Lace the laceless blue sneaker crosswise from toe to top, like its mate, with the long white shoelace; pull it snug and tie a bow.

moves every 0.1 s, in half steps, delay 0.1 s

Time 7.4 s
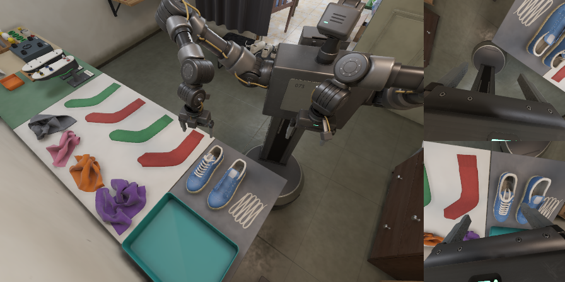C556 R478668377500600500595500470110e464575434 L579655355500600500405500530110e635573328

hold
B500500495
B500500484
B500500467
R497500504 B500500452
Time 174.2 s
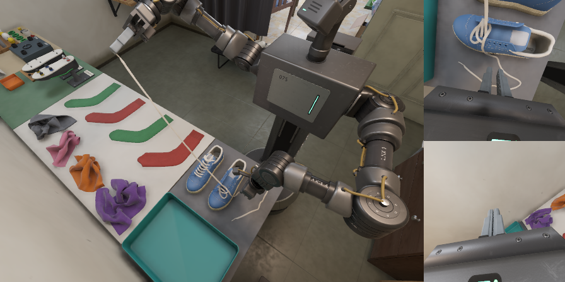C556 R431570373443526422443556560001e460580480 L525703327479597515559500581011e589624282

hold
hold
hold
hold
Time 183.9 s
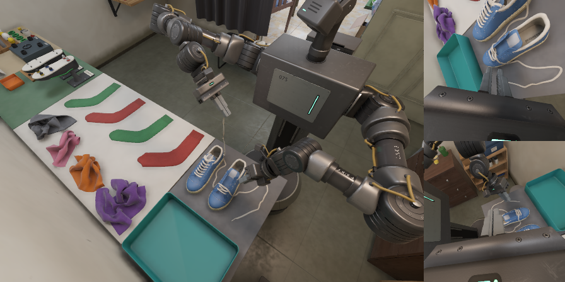C556 R507629363552566446424506435001e448594461 L521685329441581503580558513011e598617278

R452572439522538473500 L460470518453548535500
R452572439523540470500 L453478521448546535500
R453572441524540472500 L446480527444546535500
R454572440522538473500 L442482527440546537500
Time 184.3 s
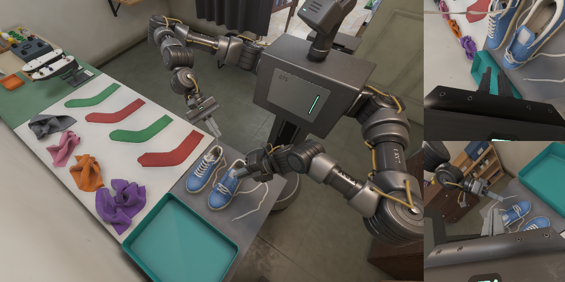C556 R499644352550566444414529457001e445600452 L514680332425566502562572468015e598622277

R459568440520534477500 L442482527442544536500
R467566443515526481500 L449486523449540532500
R473562446512520487500 L456486520456534529500e519586502
R481554453505512493500 L469490513467526523500e521566501
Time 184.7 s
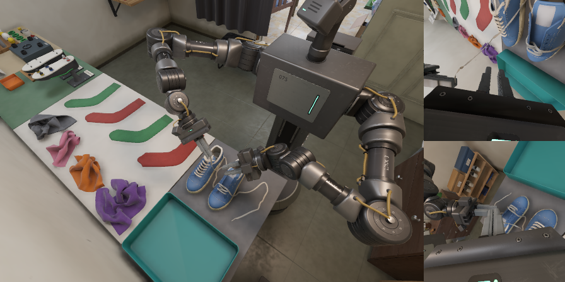C556 R490657340548566442414548482001e443608443 L503676337413549504531562428015e597639278

R487544462 L479490511477518516500e511542504
R493532472 L489494505488510508500
R496520482 L495496503496504504500
R498510492
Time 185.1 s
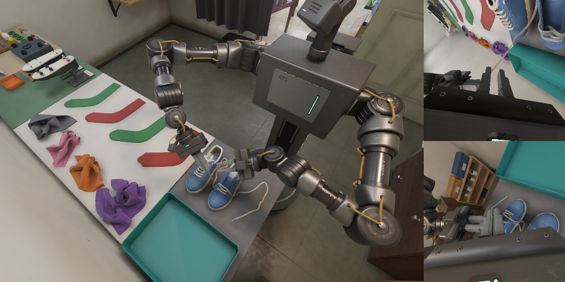C556 R488667332548565441415551488001e443613435 L498675339409540508514551415015e599647279

hold
hold
hold
hold
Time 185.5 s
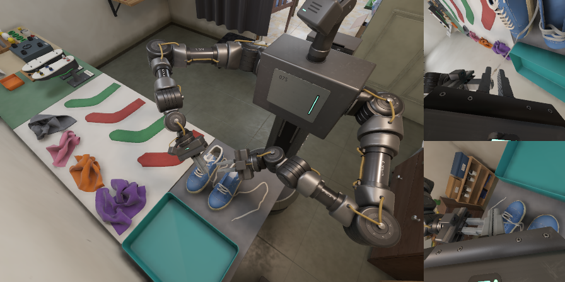C556 R487668331547565441415551487001e443614434 L498675339408539509514551415015e600648279

hold
hold
hold
hold
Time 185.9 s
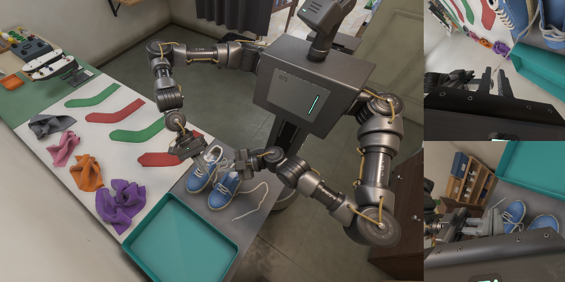C556 R487668331547565441415551487001e443614434 L498675339408539509514551415015e600648279

hold
R500498500495504498500e498500510 L494496496
R500498500488506499500 L485492492
R499498503480512496500 L473486487
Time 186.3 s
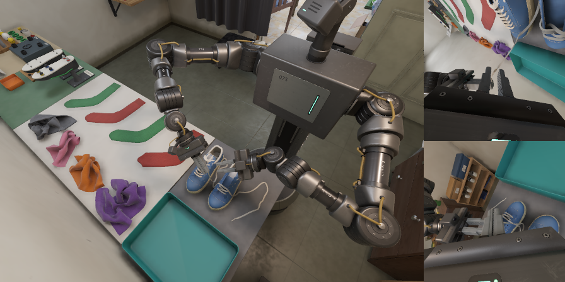C556 R487668331547564439415551488001e443614435 L497674338408539509514551415015e600648279

R499500503476514496500 L467486483500500500496
R499500503471516496500 L466490486
R499498503471516496500 L470496490
R499498503476514496500 L478500496
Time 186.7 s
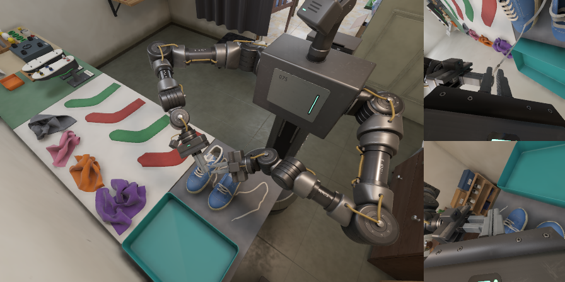C556 R487668331542552425415550487001e442620442 L491672336408539509514551415011e598646279

R499498503482512496500 L486500498
L493500499
R500498500496502500500
R501498497498500501500
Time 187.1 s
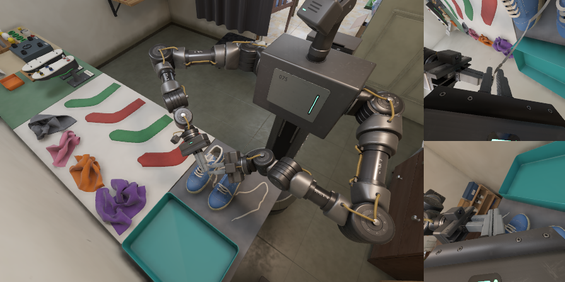C556 R487667332538543418415551488001e441626447 L488672335408539509514551415011e596646280

R502500499 L502500499500500500488
hold
hold
hold
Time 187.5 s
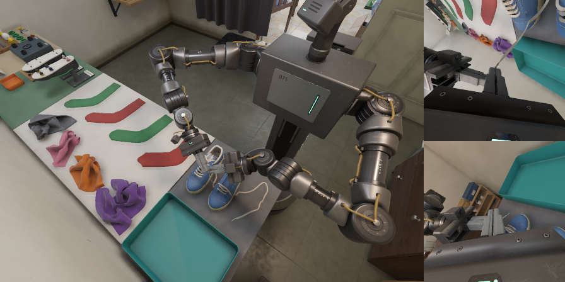C556 R487667331537543418415551488001e441626447 L488672335408539509514551415001e596646280

hold
hold
hold
hold
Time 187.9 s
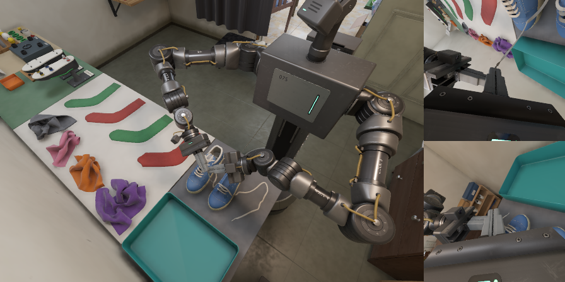C556 R487667331537543418415551488001e441626448 L488672335408539509514551415001e596646280

hold
hold
hold
hold
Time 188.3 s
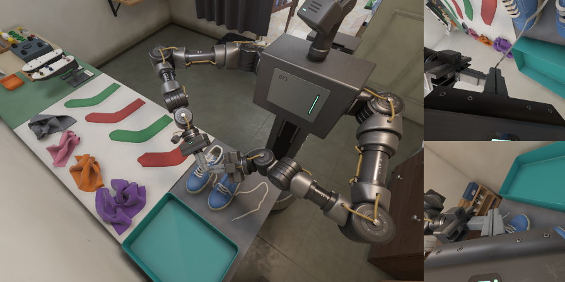C556 R487667331537543418415551488001e441626447 L488672335408539509514551415001e596646280

hold
R500500500500500500523
hold
hold
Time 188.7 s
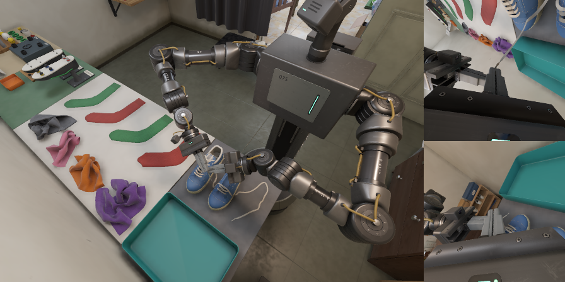C556 R487667331538543418415551487001e441626447 L488672335408539509514551415001e596646280

hold
hold
L500500500
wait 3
R492490520
R481476547497502499500
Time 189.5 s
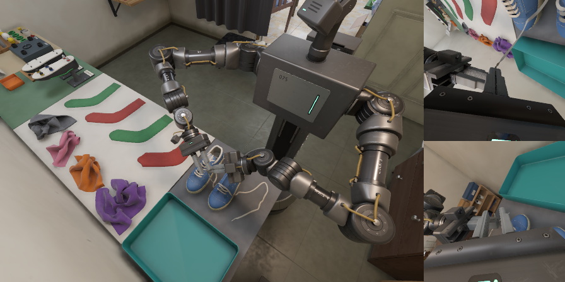C556 R487667331538543418415551488023e441626447 L488672335408539509514551415001e596646280

R472466570496504500500
R470464578494504501500
R478472558496502500500
R489486528
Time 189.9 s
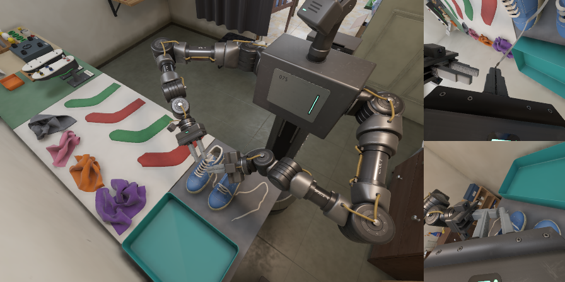C556 R482662343536541416415551488023e441625461 L488672335408539509514551415001e596646280

hold
hold
hold
hold
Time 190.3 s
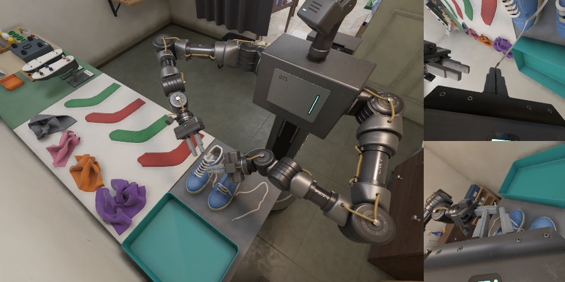C556 R481660346536540415415551488023e442625466 L488673335408539509514551415001e596646280

R496510518500500500490 L499502503505496497500
R490524534 L498506501513492494500
R484542557 L496510500522484487500
R480554572 L494514501531478482500
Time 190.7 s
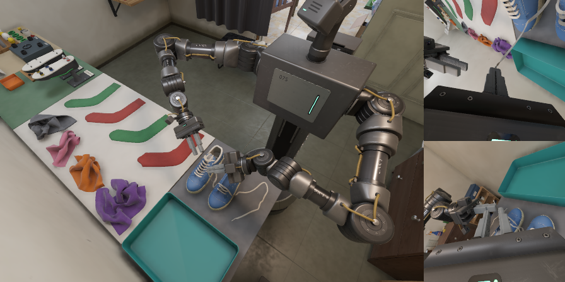C556 R480662349536540416415551488013e443626469 L488673335409540508517554417001e595646280

R480562577504500498500 L492518502540472478500e462474514
R483560564510500493500 L492522502547470474500e462474517
R488560539521502487500e506502517 L491522500551466472500e459474516
R495560516530502483500e495496489 L493524499553466471500e464486518
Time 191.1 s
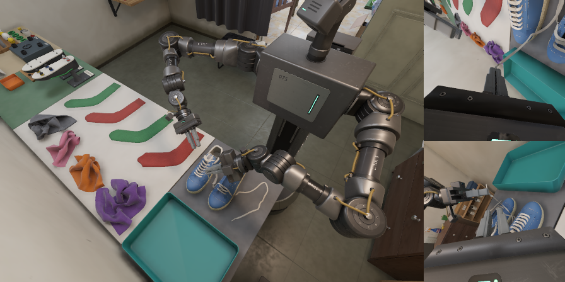C556 R476673363536541416415552489013e446631482 L486676336414551505537568437001e588642283

R499548503530502483500e489494470 L491524500553464471500e466492517
R500538500524502486500e491496473 L491524500553464471500e468492521
R500520500514502493500 L492524502553464471500
L492522502551466472500
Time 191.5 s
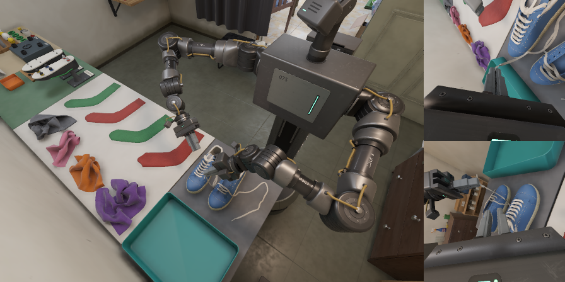C556 R476683364540551424422562501013e445630479 L485681336424564506561575475001e582640287

L492522502552466474500
L492524502552466474500
L492526502551466472500
L495526503550468470500
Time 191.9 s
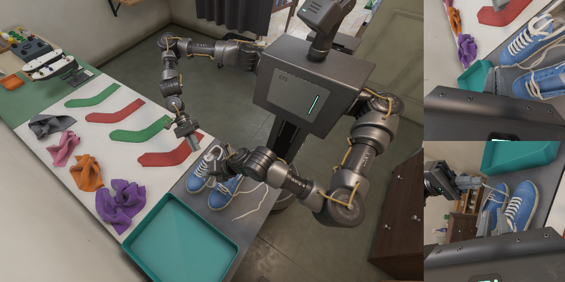C556 R476684365540553425422563503013e445630478 L483686336434573514575564516001e578642290

L496526502548468471500
L499530503546468470500
L503534505545470469500
L506536504542474468500
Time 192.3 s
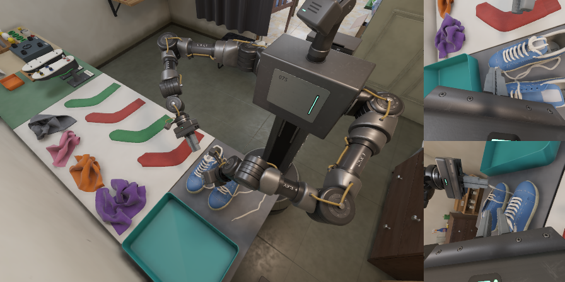C556 R476684365540553425422563503013e445630478 L482691336444579526578538550001e575646293

L509538504542474468500
L511538504539476467500
L512538505538476468500e489514514
L513534507537478470500e493504508
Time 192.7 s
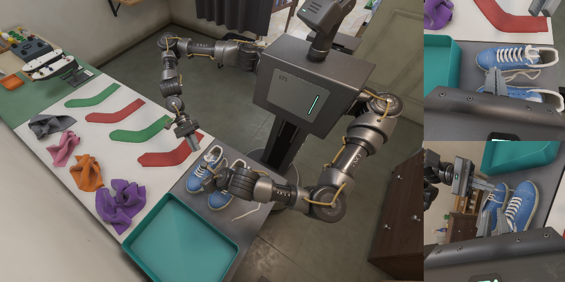C556 R476684365540553425422563503013e445630478 L484698337456580540571504570001e573650296

L515530508530480476500e501508502
L520522508524484481500
L527516509516490487500
L531510509509494491500
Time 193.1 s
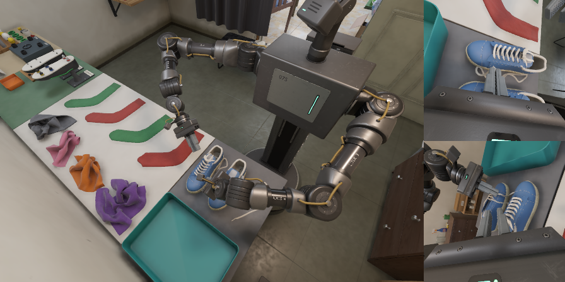C556 R475684365540553425422563503013e445630478 L486704339463577552560477577001e572652297

L531504509
L527502509
L521500505
L513500504
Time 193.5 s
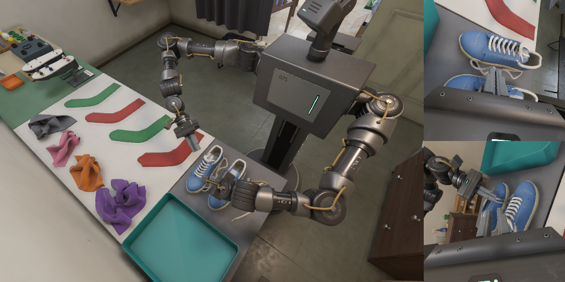C556 R476684365540553425422563503013e445630478 L492706340465576554556471578001e576656295

L507500501
hold
hold
hold
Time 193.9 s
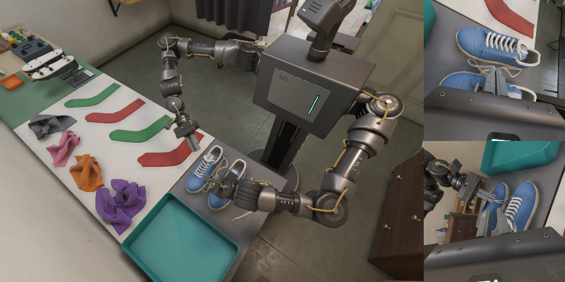C556 R476684365540553425422563503013e445630478 L494706341465576554557471577001e578657294

hold
L502500499
L506502499501500502500
L510504497
L512506496
L510508497503500501500
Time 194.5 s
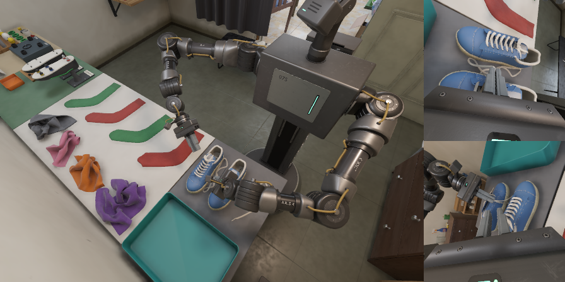C556 R476684365540553425422563503013e445630478 L495706341464576554557472577001e579658293

L510508497
L507508496
L506506495
L507508496
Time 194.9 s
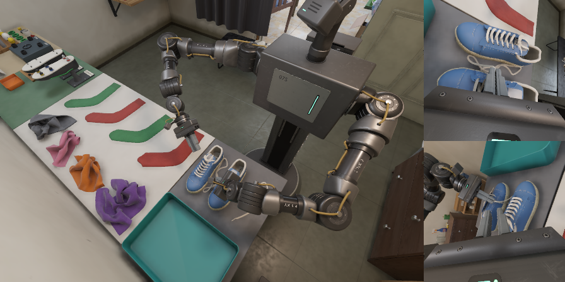C556 R476684365540553425422563503013e445630478 L497708340464575555557471577001e581659292

L509508496
L507506496
L504504496
L504502498
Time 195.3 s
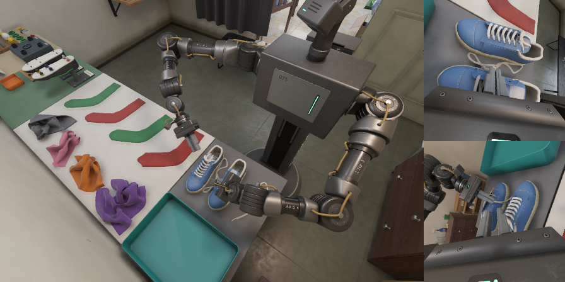C556 R476684365540553425422563503013e445630478 L498709339464575555557471577001e583660292

hold
hold
hold
L500500500500500500511
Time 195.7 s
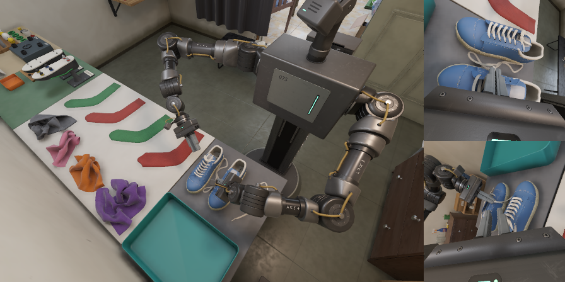C556 R476684365540553425422563503013e445630478 L498709339464575555557471577001e583661292

hold
hold
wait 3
L501498497
L503494496
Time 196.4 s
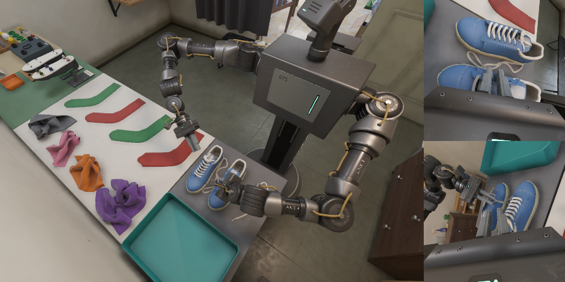C556 R476684365540553425422563503013e445630478 L498710339464575555557471577012e583661292

L504490494497500499500
L505486493496502496500e495474494
L509484491493504490500e483452493
L511484490487506484500e472436498
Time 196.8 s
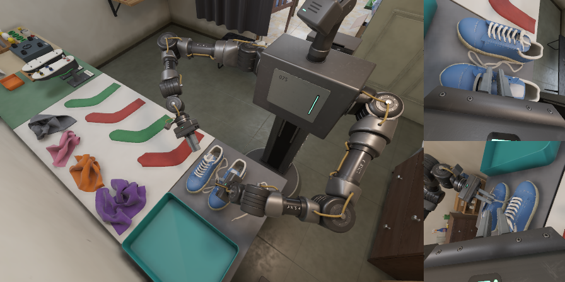C556 R476684365540553425422563503013e445630478 L499708338465576554557471577012e583659291

L513488494484508477500e458424510
L513492496479510472500e440416523
L514496497479512470500e436414534
L514496497476512470500e438416546
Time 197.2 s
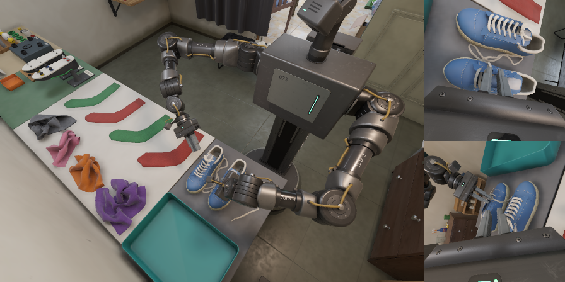C556 R476684365540553425422563503013e445630478 L501706337479585548557471577012e575645292

L516496496479510470500e440424550
L521498496480510474500e450438547
L522504496486508480500e468458534
L521512498489506487500e483476520
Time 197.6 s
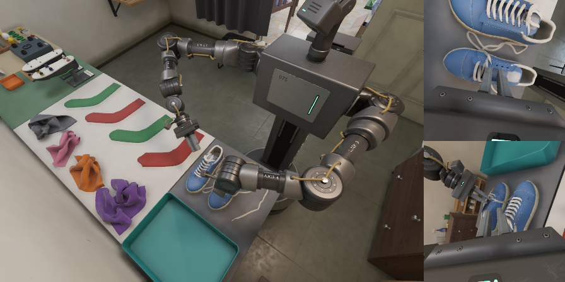C556 R475684365540553425422563503013e445630478 L504705336499593536557471577012e564630301

L517518498495502494512e497490508
L511522499e499498498
L504520498e499500498
L498518496e497498504
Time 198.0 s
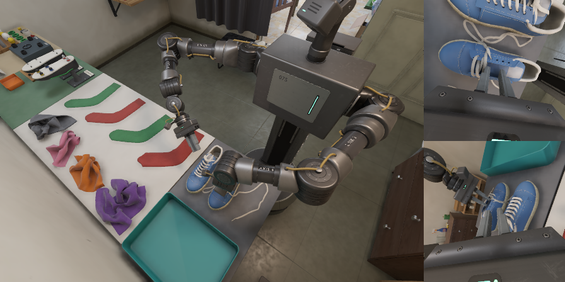C556 R476684365540553425422563503013e445630478 L507708336505595531557471577024e562627303

L493512495
L492506493
L489502496e492490511
L489502501e488488513
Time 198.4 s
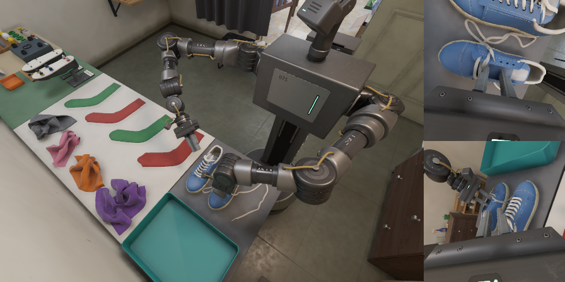C556 R475684365540553425422563503013e445630478 L506711335505595531557471577024e561627304

Re501502502 L487502506e488488517
L489500510e488496513
Re500508504 L491502509e492502511
L490498507500500500500
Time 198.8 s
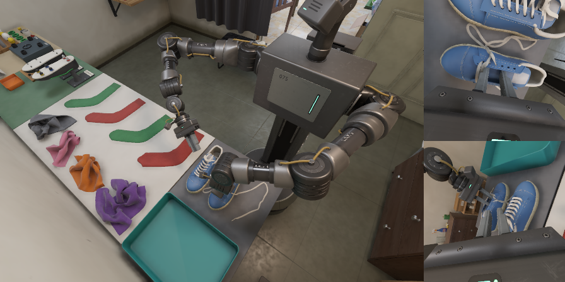C556 R476684365540553425422563503013e445630478 L504711336506595531557471577024e559625307

hold
L496496502
hold
hold
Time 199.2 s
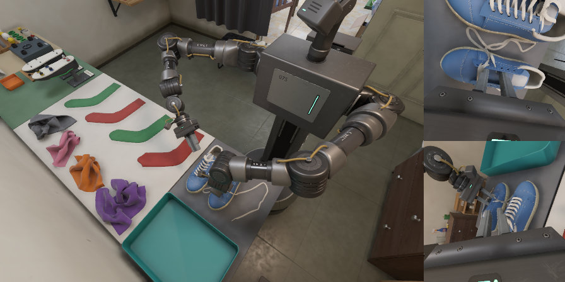C556 R476684365540553425422563503013e445630478 L503711336506595531557471577024e558625308

hold
hold
L500500500500500500476
hold
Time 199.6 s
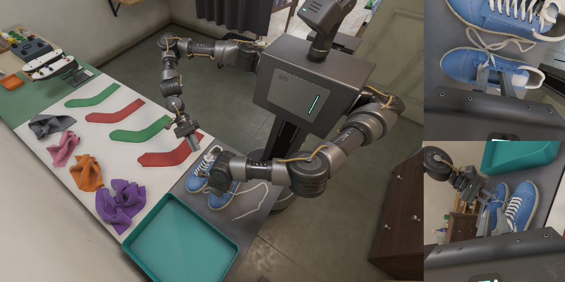C556 R476684365540553425422563503013e445630478 L503711337506595531557471577024e558625308

hold
hold
L500500500
hold
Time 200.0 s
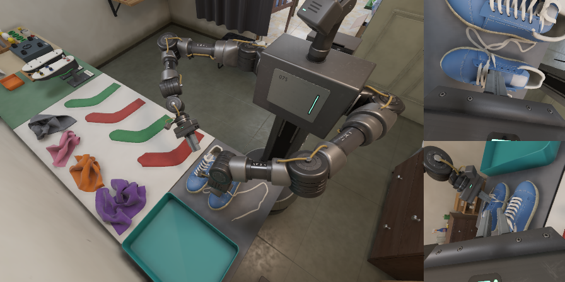C556 R476684365540553425422563503013e445630478 L503711337506595531557471577000e558625308

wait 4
L499500498
hold
hold
hold
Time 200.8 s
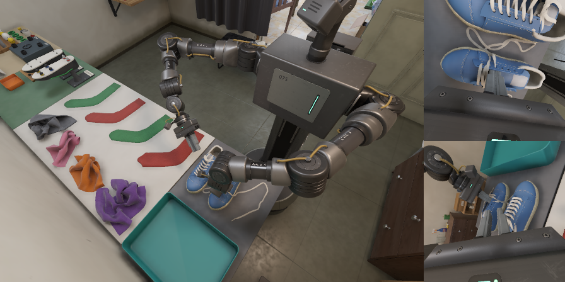C556 R476684365540553425422563503013e445630478 L503711336506595531557471577000e558625308

hold
L501500497
L504500496
L509498491
L514494488
L515488486
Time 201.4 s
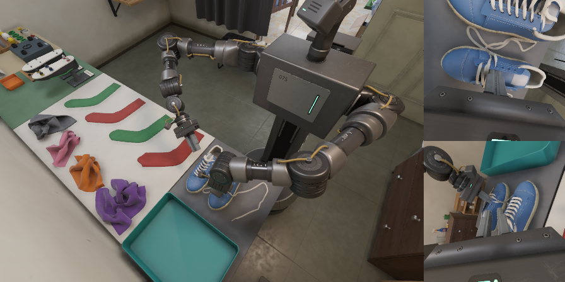C556 R475684365540553425422563503013e445630478 L504711336506595531557471577000e559625307

L516482487
L517476494
R501500497502502499500 L520470504
R503502487506504499500 L524466517
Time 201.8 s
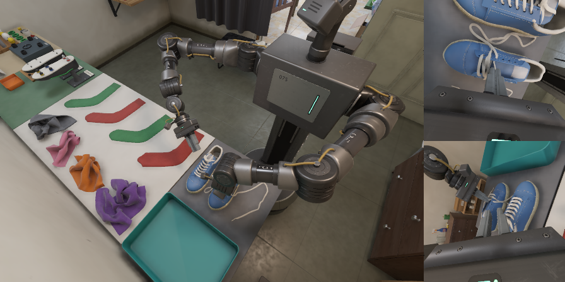C556 R476684365540553425422563503013e445630478 L507708333505595531557471577000e562623304

R506504472514508497500 L530466532
R509508451522516496500 L537468547
R511512432532522493500 L541472555498500501500
R514516417541526493500 L539476556496500504500
